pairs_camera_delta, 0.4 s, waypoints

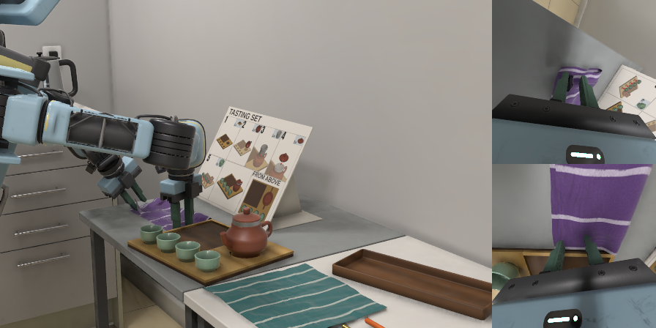R -160 151 1742, 1 97 24, 56 -21 80, 37. L -297 104 1894, 43 71 56, 60 -69 41, 22. Base. Camera 579, 0 -97 -24

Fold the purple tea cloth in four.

R: position x=-2 y=-20 z=-5 rotation rx=-0.1 ry=-0.6 rz=-0.4 grip=+1 | L: position x=-8 y=-15 z=-11 rotation rx=+0.0 ry=+0.0 rz=-0.1 | base forward=+0 left=+0 turn_left=+0.0
